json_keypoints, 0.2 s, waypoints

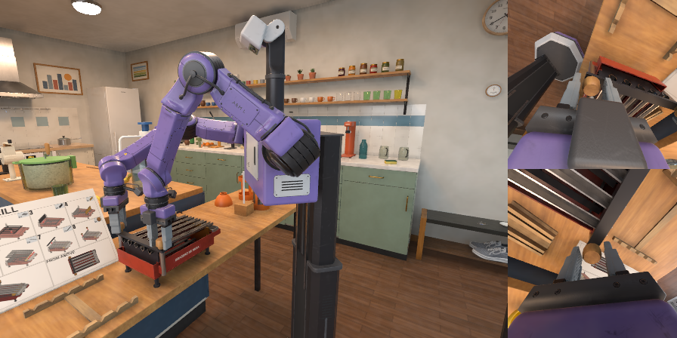R 593 -93 160, 0 0 -100, 9 100 0, 42. L 431 66 159, 0 0 -100, 83 -56 0, 42. Base. Camera 295 850 540, -19 -96 -20, -98 20 -1
{"right": {"points": [592.1, -92.2, 279.8, 589.8, -123.6, 159.9, 595.2, -61.4, 159.8]}, "left": {"points": [431.1, 65.4, 279.3, 456.7, 48.1, 159.3, 405.2, 83.2, 159.4]}, "base": [0.0, 0.0, 0.000]}

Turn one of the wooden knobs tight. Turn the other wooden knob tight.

{"right": {"points": [592.2, -92.0, 279.9, 583.8, -113.4, 159.9, 601.2, -71.4, 159.8]}, "left": {"points": [431.0, 65.5, 279.4, 444.9, 47.9, 159.4, 416.9, 83.6, 159.5]}}
